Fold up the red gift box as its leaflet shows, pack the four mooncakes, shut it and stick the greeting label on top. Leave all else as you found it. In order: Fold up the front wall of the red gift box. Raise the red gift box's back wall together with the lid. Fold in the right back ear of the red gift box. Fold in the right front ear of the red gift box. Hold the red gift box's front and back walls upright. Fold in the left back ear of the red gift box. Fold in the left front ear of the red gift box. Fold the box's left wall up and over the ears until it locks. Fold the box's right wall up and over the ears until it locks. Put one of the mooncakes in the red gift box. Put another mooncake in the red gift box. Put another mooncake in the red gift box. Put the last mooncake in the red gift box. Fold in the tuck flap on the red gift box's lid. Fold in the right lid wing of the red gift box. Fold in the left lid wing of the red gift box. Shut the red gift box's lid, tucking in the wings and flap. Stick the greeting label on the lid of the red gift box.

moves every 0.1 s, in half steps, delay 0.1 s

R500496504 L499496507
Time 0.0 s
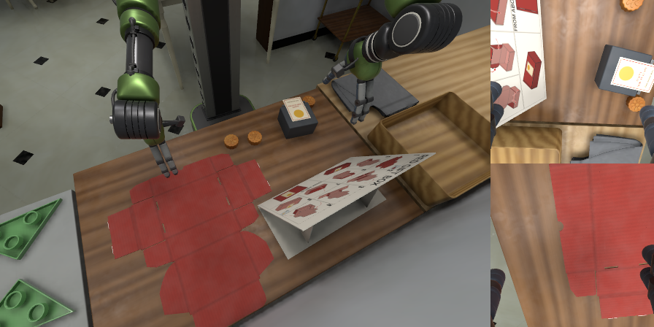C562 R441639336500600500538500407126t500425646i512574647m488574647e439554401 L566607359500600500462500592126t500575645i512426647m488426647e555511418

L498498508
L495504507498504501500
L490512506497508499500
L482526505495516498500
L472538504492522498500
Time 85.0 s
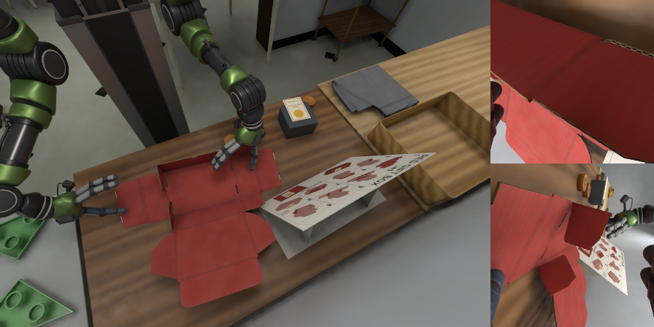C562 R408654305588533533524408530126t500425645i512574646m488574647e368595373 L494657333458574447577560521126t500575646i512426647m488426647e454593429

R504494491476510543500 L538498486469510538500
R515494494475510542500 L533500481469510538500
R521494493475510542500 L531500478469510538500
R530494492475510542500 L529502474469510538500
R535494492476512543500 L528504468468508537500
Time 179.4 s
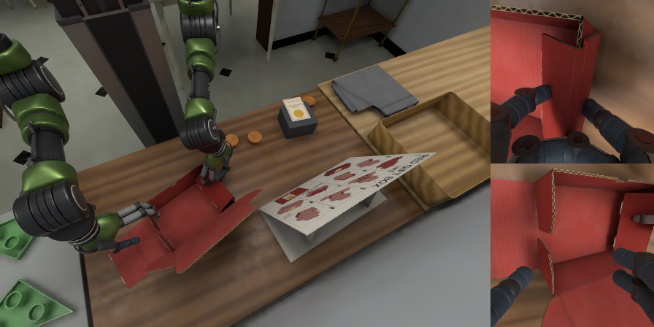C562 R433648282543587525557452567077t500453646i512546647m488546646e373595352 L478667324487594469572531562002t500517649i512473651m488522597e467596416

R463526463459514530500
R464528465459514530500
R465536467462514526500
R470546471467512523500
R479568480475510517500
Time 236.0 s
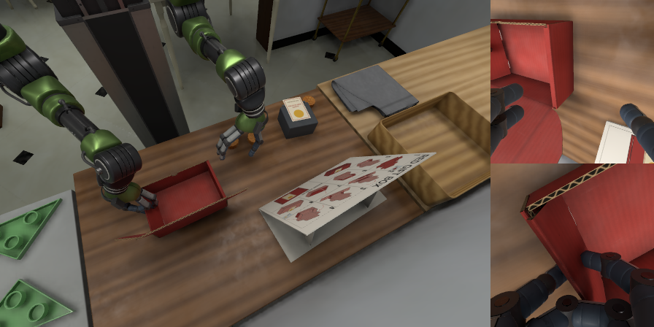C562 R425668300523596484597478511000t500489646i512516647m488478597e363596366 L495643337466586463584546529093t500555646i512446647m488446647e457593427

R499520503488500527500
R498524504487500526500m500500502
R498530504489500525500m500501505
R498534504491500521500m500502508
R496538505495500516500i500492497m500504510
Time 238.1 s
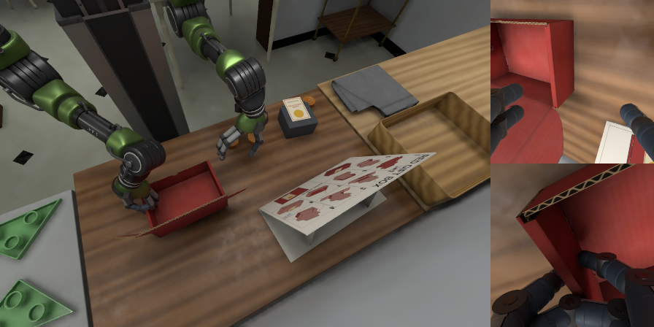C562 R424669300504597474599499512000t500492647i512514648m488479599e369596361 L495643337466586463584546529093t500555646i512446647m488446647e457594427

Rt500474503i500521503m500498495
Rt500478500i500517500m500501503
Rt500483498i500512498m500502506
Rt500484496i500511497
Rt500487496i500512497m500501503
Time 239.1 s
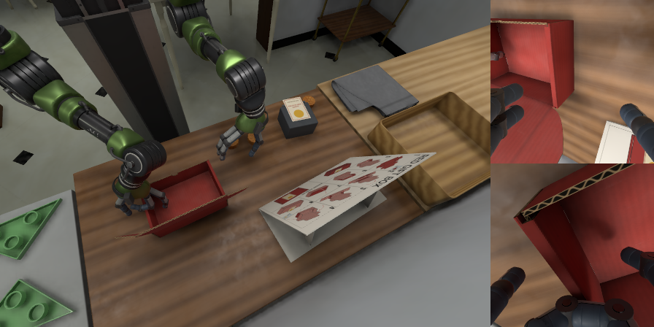C562 R424669300503597474599500512054t500445646i512554647m488478598e369596361 L495643337466586463584546529093t500555646i512446647m488446647e457593427

Rm500502504
R501498502499498498500m500502502
R502476503497486495500m500501500
R502452508492472491500m500501499
R502430512489460488500m500500498
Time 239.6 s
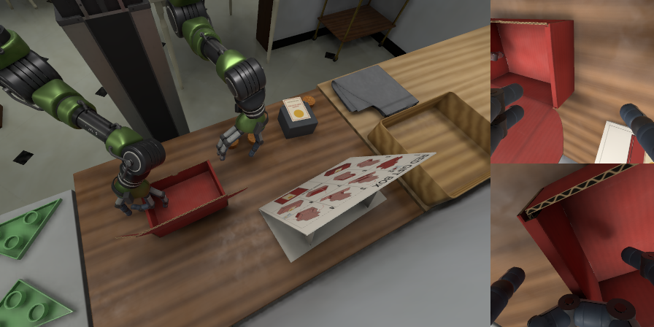C562 R425668300506596474599498515055t500445646i512554647m488479599e368596362 L495643337466586463584546529093t500555646i512446647m488446647e457594427

R502424515488458486500m500499498
R500442512491468489500m500499499
R499466507494482494500
hold
hold
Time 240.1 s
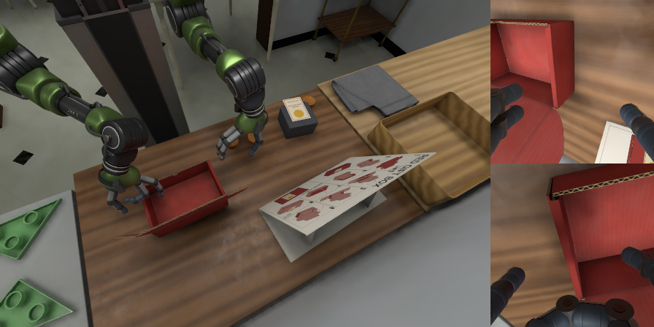C562 R425656302518594471593493536055t500445646i512554647m488479597e358595368 L495643337466586463584546529093t500555646i512446647m488446647e457594427

hold
hold
R473478488500492500500t500504500i500495500m500512524
R447458475500486500500t500499500i500500501m500569550
R428450467506482494500t500499500i500501500
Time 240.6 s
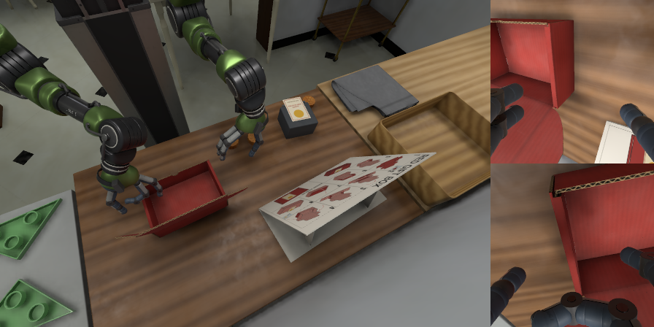C562 R424655301519594471592494538054t500447646i512552647m488484613e357595368 L495643337466586463584546529093t500555646i512446647m488446647e457594427

R427454468511482487500m500554520
R432464469519484480500m500528502
R437472474523486476500m500514499
R441476473525486472500
R442478475526486469500
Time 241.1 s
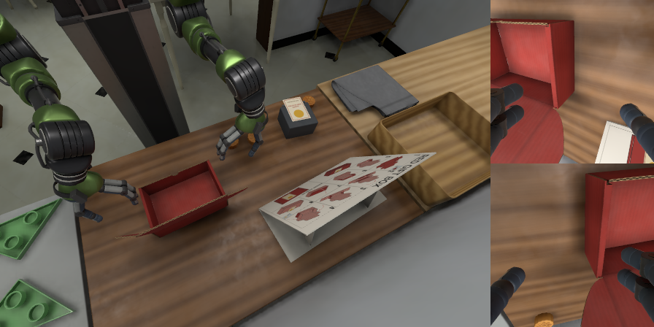C562 R411648295531594484586479547091t500445646i512554647m488553647e353594378 L495643337466586463584546529093t500555646i512446647m488446647e457594427

R444478474528486468500m500501500
R447480475527488471500
R460484481519492477500
hold
hold
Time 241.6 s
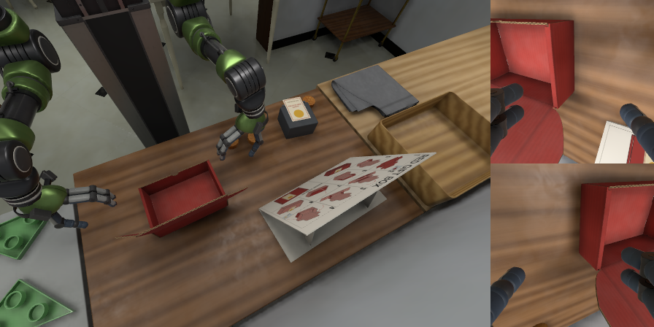C562 R402644291550587503576455548092t500445646i512554647m488554647e361594380 L495643337466586463584546529093t500555646i512446647m488446647e457594427

hold
hold
hold
B504500501
B515501504
B529502508
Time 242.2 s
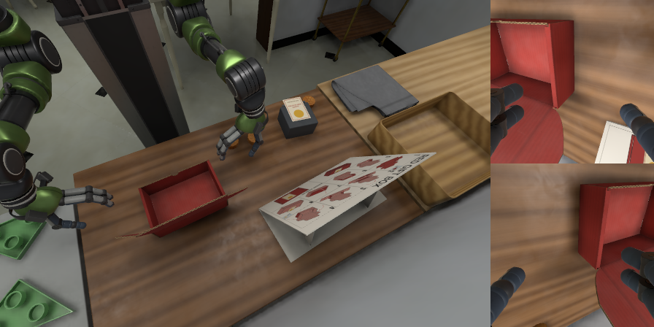C562 R401643291551586504575454548092t500445646i512554647m488554647e362594379 L495643337466586463584546529093t500555646i512446647m488446647e457594427

B537503511
B534502510
B521501506
hold
hold
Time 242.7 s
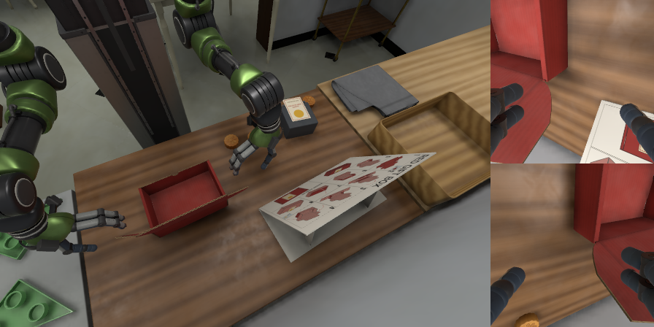C562 R413644276550586506574454549092t500445646i512554647m488554647e370594365 L506644324467586462583546532093t500555646i512446647m488446647e463594415

hold
hold
hold
hold
hold
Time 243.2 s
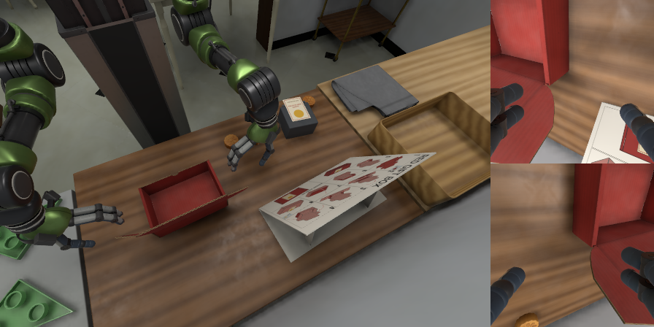C562 R411643279551586505573454550092t500445646i512554647m488554647e370594365 L504643328467586461583546532093t500555646i512446647m488446647e463593416

hold
hold
hold
hold
hold
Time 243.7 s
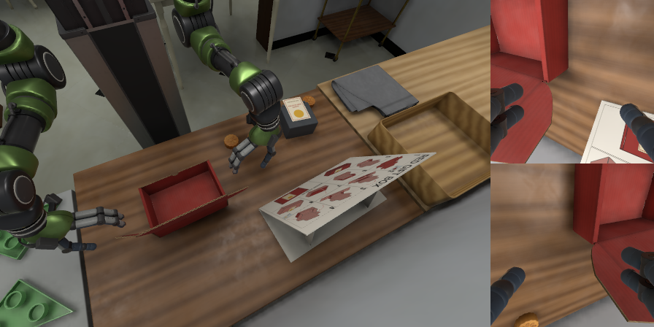C562 R412643278550586506573454550092t500445646i512554647m488554647e370594365 L504643327467586462583546532093t500555646i512446647m488446647e463593416

R497502499499500503500
R484508500494500513500
R467514503487498526500
R455520505481498536500
R449522504479498540500
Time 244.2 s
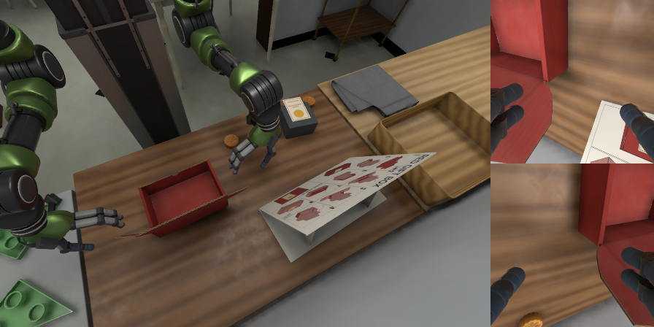C562 R410645277546589504576459551092t500445646i512554647m488554647e370594366 L505643326467586462583546532093t500555646i512446647m488446647e463594415

R450524501478496542500
R454524492479496540500
R462522478480492537500
R473520460483488530500
R489516432486482524500
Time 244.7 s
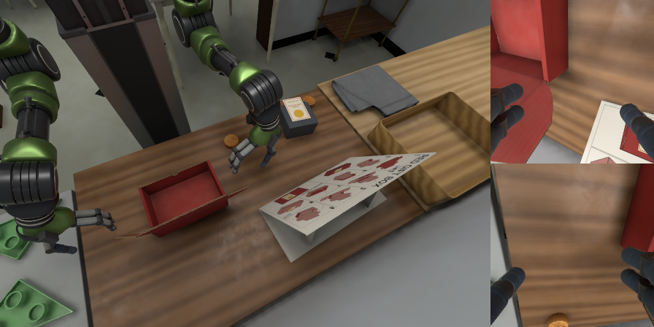C562 R400649276521597491581487557092t500445646i512554647m488554647e366593369 L504643326467586462583546532093t500555646i512446647m488446647e463594415

R509512406490476515500
R524508381495470507500
R536508369498466504500
R545508369498466501500
R550512377498468501500
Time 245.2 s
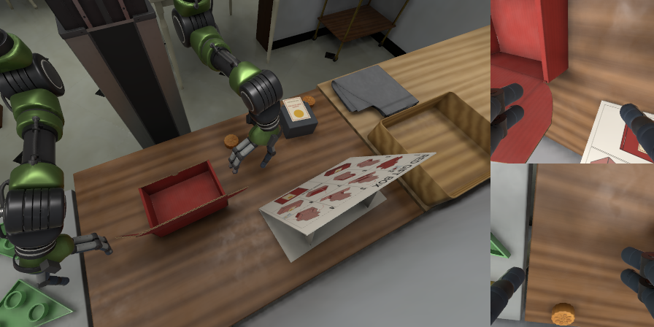C562 R401652258512599488572499570092t500445646i512554647m488554647e372595356 L504643326467586462583546532093t500555646i512446647m488446647e463594416

R557518390498472501500
R563522400497474499500
R570526408499476498500
R572526411499476498500
R573528413499478498500
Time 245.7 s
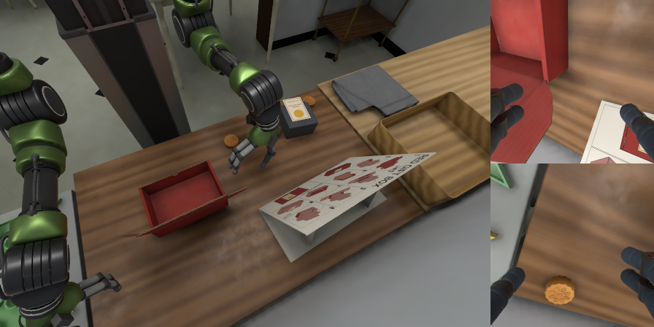C562 R412656236514599491557500582092t500445646i512554647m488554647e381595335 L504643326467586462583546532093t500555646i512446647m488446647e463593416

R571528414497478499500
R572530416497478499500
R568526420498478501500
R550518442500484500500
hold
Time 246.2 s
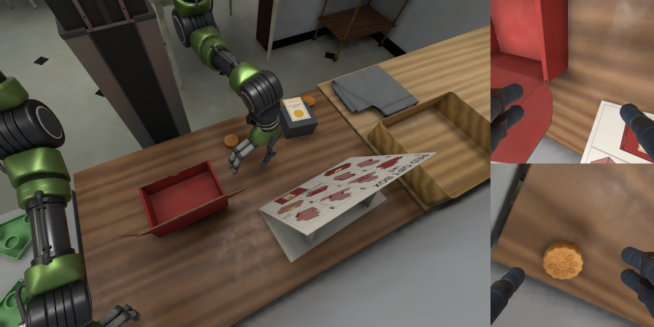C562 R426663219515599493543500590092t500445646i512554647m488554647e390589316 L505643326467586462583546532093t500555646i512446647m488446647e463593416

R510502490
hold
hold
hold
R499518498t500504500i500496500m500496500
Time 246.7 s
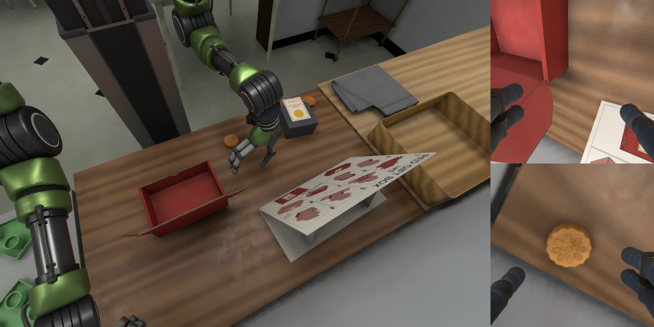C562 R430664215516599493540500592092t500445646i512554647m488554647e393586310 L504643326467586462583546532093t500555646i512446647m488446647e463593416

R499536498t500505500i500495500m500495500
R499552498i500495500m500495500
R499554498t500505500i500495500m500495500
R498556501t500505500i500495500m500495500
R498552501t500505500i500495500m500495500
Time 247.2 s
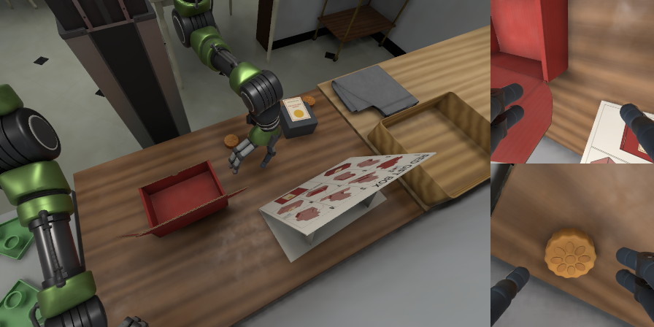C562 R430671214516599494540500592082t500450646i512549646m488549647e394585307 L505643326467586462583546532093t500555646i512446647m488446647e463593416

R499538503t500505500i500495500m500495500
R499520503t500505500i500495500m500495500
Rt500505500i500495500m500495500
Rt500505500i500495500m500495500
Rt500505500i500495500m500495500
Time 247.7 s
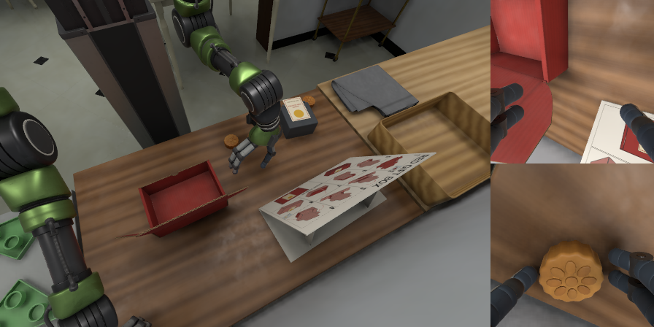C562 R430678214516599493540500592067t500458646i512542646m488542647e396582303 L505643326467586462583546532093t500555646i512446647m488446647e463593416

Rt500505500i500495500m500495500
Rt500505500i500495500m500495500
Rt500505500i500495500m500495500
Rt500505500i500495500m500495500
Rt500500499i500495500m500499500
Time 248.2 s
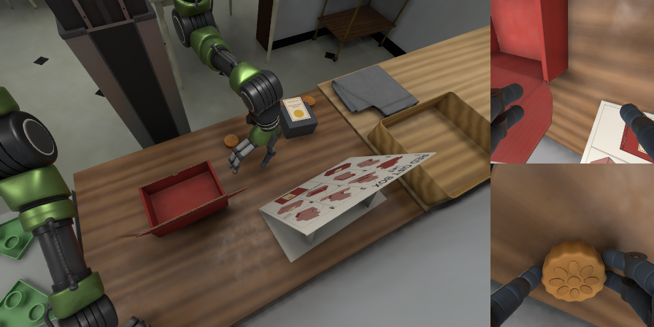C562 R430678214516599494540500592054t500465646i512537646m488535647e396582303 L505643326467586462583546532093t500555646i512446647m488446647e463593416

Rt500499500i500495500
Rt500503500i500499500m500498500
Rt500509499i500497500m500495499
R498496501t500513497i500493499m500491498
R498484501t500513497i500491499m500490498
R498470501t500512497i500490498m500489498
R498458501
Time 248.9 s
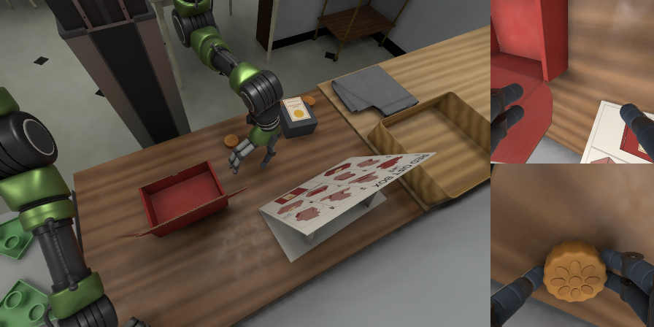C562 R430677214516599494540500592049t500468645i512534646m488534647e396582304 L505643326467586462583546532093t500555646i512446647m488446647e463593416

R499452503m500489498
R501450502
R501452502
R501464502
hold
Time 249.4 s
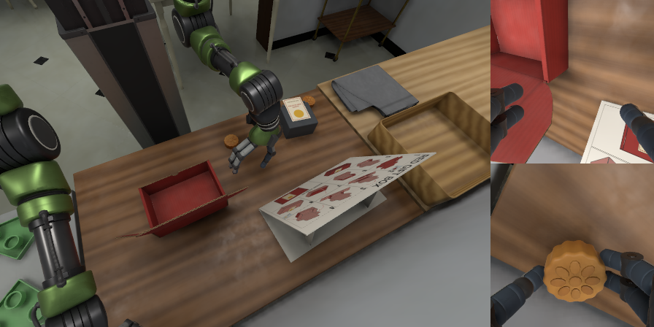C562 R430669214516599493540500592049t500468645i512534646m488534646e394585308 L504643326467586462583546532093t500555646i512446647m488446647e463593416

hold
hold
hold
R486472515500504500500
R473448534500508500500
R447440565500516500500
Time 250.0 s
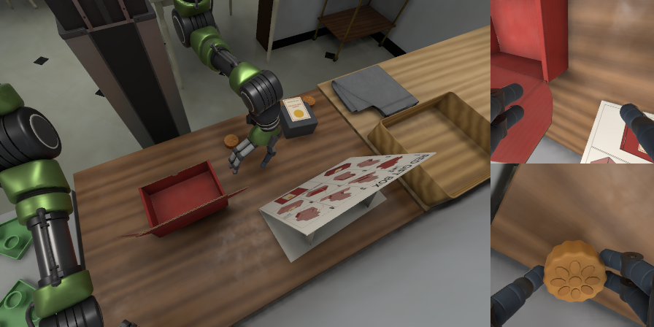C562 R430666214516599493540500592049t500468645i512534646m488534646e394586310 L505643326467586462583546532093t500555646i512446647m488446647e463593416

R428448592500522500500
R411460610500528500500
R405464620500530500500
R405468625500532500500
R412472628500532500500
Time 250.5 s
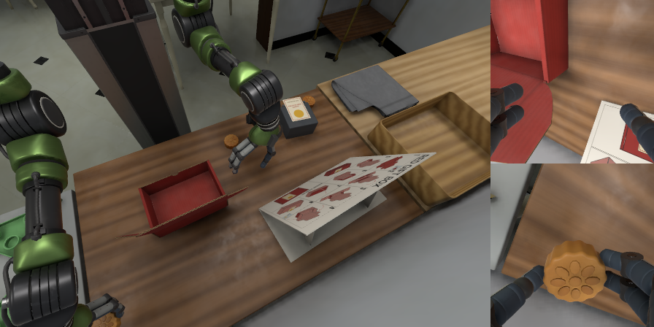C562 R417656230515598491553500585049t500468645i512534646m488534646e384594330 L504643326467586462583546532093t500555646i512446647m488446647e463593416

R422478634500534500500
R432484640500534500500
R445490646503536501500
R455492647503536501500
R476494645500536500500
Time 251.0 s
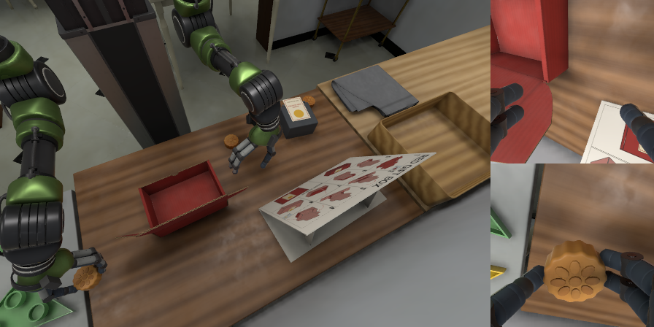C562 R402652256513598487570500571049t500468645i512534646m488534646e373596355 L504643326467586462583546532093t500555646i512446647m488446647e463593416

R502496637499536498500
R541498621496534498500
R576498606496530498500
R605500592495524496500
R623502580495520496500
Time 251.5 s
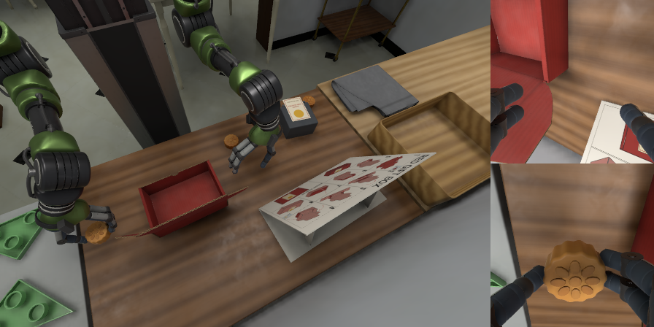C562 R404651282510598483585500553049t500468645i512534646m488534646e360592368 L504643326467586462583546532093t500555646i512446647m488446647e463594415

R632502567
R638502557
R640502552499502498500
R639504547
R623518538502500499500
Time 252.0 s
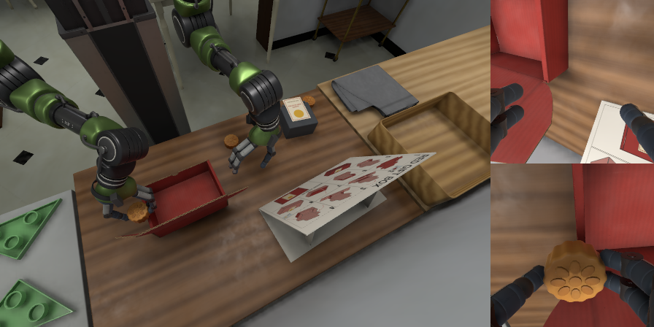C562 R428652295510597479589501545049t500468645i512534646m488534646e363595355 L504643326467586462583546532093t500555646i512446647m488446647e463594415

R601538528505500502500
R565568514508500502500
R538590502511500503500
R516598496
R506594494507500501500
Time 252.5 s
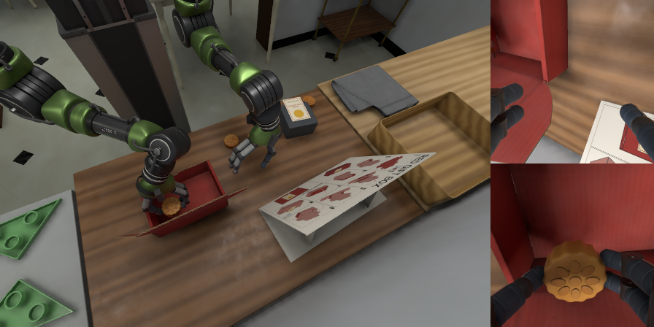C562 R447661300508598481590501544049t500468645i512534646m488534646e377596347 L505643326467586462583546532093t500555646i512446647m488446647e463594416

R501580497
R500564500
R498540501
hold
R498506501
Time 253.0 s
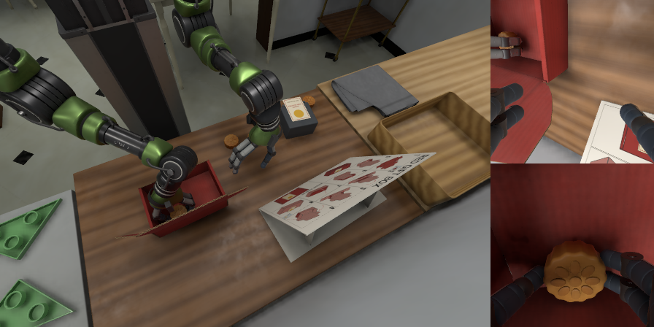C562 R447676299508599485590500544049t500468645i512534646m488534646e382596345 L505643326467586462583546532093t500555646i512446647m488446647e463594416

hold
hold
Rt500508499i500493499m500492499
Rt500503500i500497500m500497500
Rt500499500i500501500m500501500
Rt500498500i500502500m500502500
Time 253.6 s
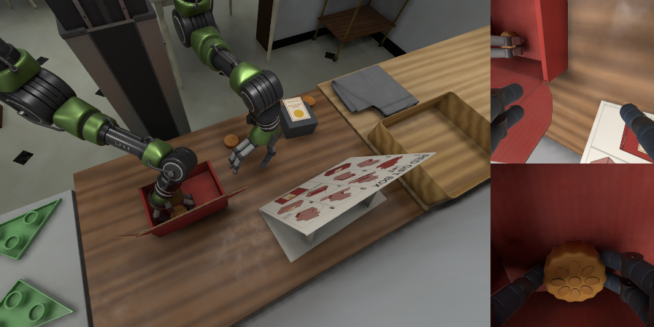C562 R447677299508598485590500544050t500467645i512534646m488534647e382596345 L505643326467586462583546532093t500555646i512446647m488446647e463594416

Rt500498500i500504500m500504500
Rt500497500i500505500m500504500
Rt500487500i500513500m500511500
Rt500488500i500515500m500509500
Ri500514500
Ri500509500
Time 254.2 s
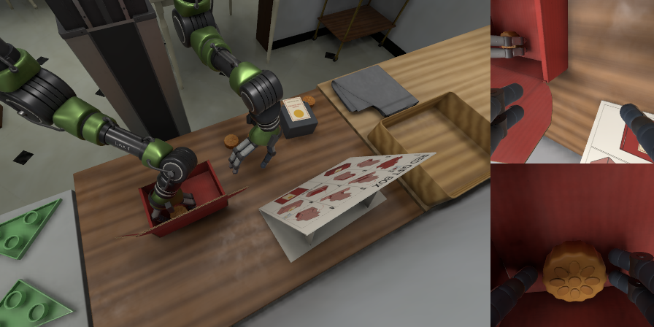C562 R447677299508598485590500545072t500456646i512545646m488544647e382596345 L505643326467586462583546532093t500555646i512446647m488446647e463594416

Ri500505500
R498500501i500502500
R498496501t500499500
R499472503i500496500
R502442503i500495500
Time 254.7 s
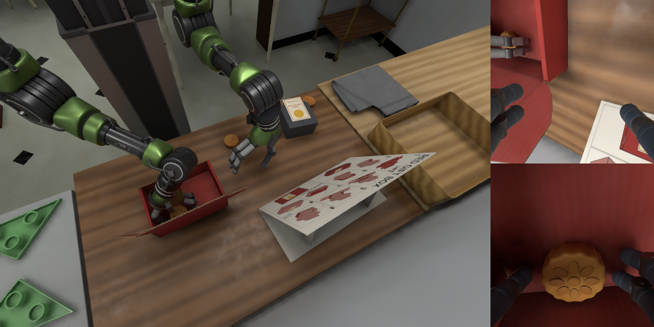C562 R448677299508598485590500544080t500453645i512553646m488546647e383596345 L505643326467586462583546532093t500555646i512446647m488446647e463594416

R503410510497500499500i500494500
R499392514494500497500
R482392513491500496500
R457406506490500494500
R419434491494500497500
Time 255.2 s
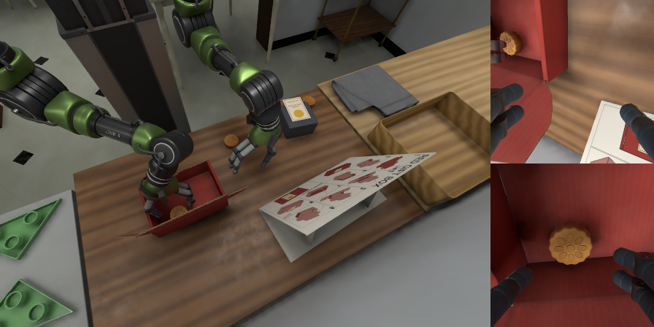C562 R447660300510598481590500545077t500453645i512547646m488546647e378596347 L505643326467586462583546532093t500555646i512446647m488446647e463594416

R383460476497500499500
R359476467
R354484465502500499500
R368482469505498493500
R388480476509496483500
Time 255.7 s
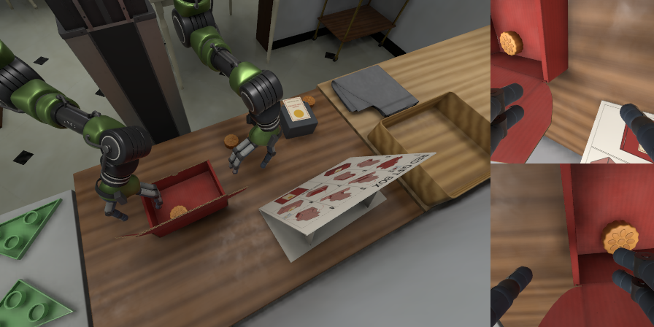C562 R424652295511597481589499545077t500453645i512547646m488546647e361594356 L504643326467586462583546532093t500555646i512446647m488446647e463594415

R410478482513494474500
R426476487516492468500
R439474489519490464500
R446472489520490459500
R448472490520490459500
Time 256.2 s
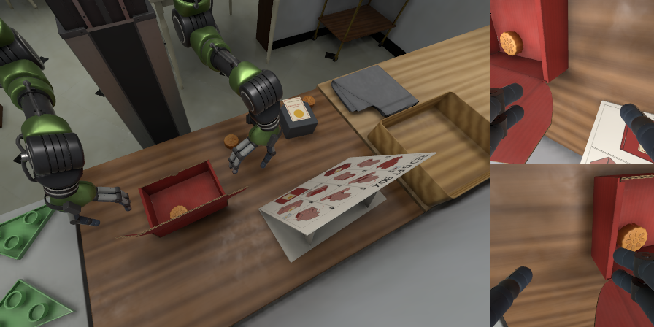C562 R408648292530595493585477548077t500453645i512547646m488546647e356590373 L504643326467586462583546532093t500555646i512446647m488446647e463594416

R453472490519490460500
R465480495513492470500
R479486496
hold
hold
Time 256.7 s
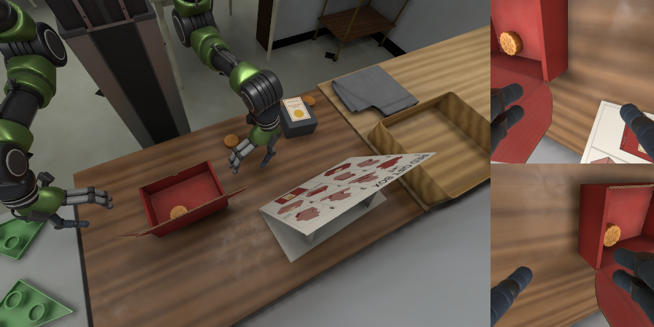C562 R402644291550586505575454548077t500452645i512547646m488546647e368590381 L505643326467586462583546532093t500555646i512446647m488446647e463594416

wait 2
L499498503
R499490503e500490500 L499490503e500490500
R499474503e500474500 L498472501e500474500
R499454503e500458500 L500454500e500458500
R500440500e499448498 L500438500e502448499
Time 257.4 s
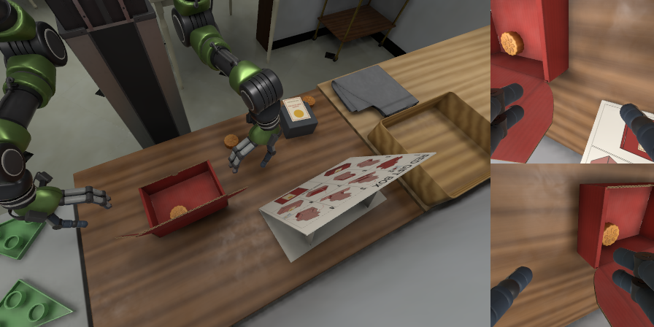C562 R401642291550586505574454548077t500452645i512547646m488546647e369589381 L504642326467586462583546532093t500555646i512446647m488446647e463592416

R500434500e499444498 L500434500e500444500
R500438500e499442498 L499438503e500442500
R499452503e500444500 L498454501e498442501
L499472503
hold
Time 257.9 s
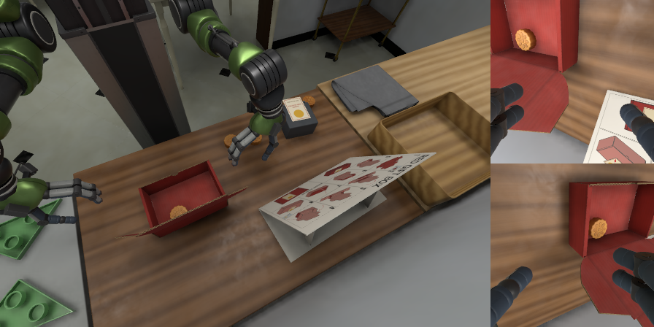C562 R402631291550586504574454548077t500452645i512547646m488546647e369578381 L504630326467586462583546532093t500555646i512446647m488446647e463582416

hold
L500498500
R500498500
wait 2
B498500500
B488500500
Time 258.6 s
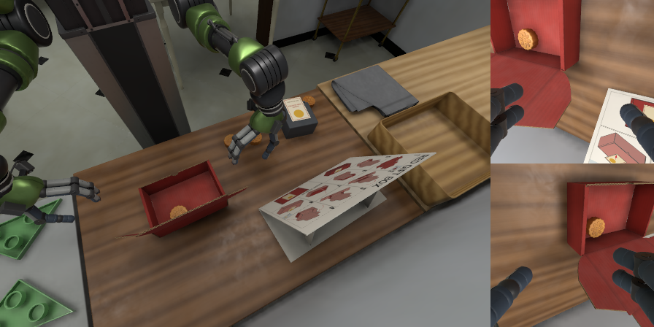C562 R402629291550586505574454548077t500452645i512547646m488546647e369575381 L504629326467586462583546532093t500555646i512446647m488446647e463579416

B473499499
B461499499
B461498499
B471499499
hold
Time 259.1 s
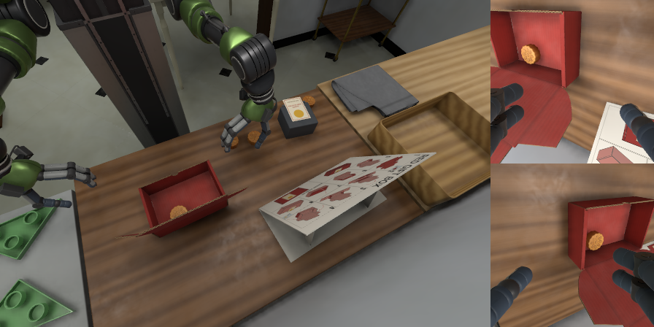C562 R395629303550586504575454548077t500452645i512547646m488546647e362575394 L498629338467586462583546532093t500555646i512446647m488446647e457579428

hold
hold
R507504489 L504528502509492492500 B500500500
L489542534517484481500
L478556558521476472500
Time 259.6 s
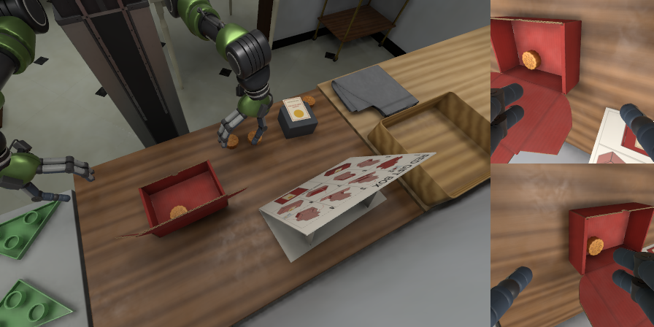C562 R394630304550587505575454548077t500452645i512547646m488546647e361576395 L497630339468587462583545533093t500555646i512446647m488446647e456579430

R491494517 L479562560523474468500
L485570550525472467500
L491574537528472468500
L491576537526472469500
L490576543525474472500
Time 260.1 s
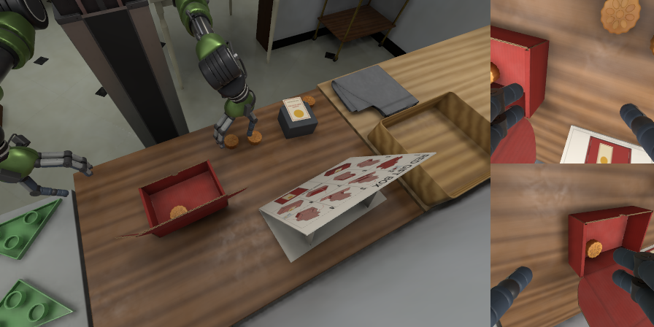C562 R392629307550586504575454548077t500452645i512547646m488546647e360575397 L494642351491596473582522552093t500555646i512446647m488446647e458578437

L486576556521474477500
L482574565515476482500
L481576575509476488500
L481576575506478494500
L487558558
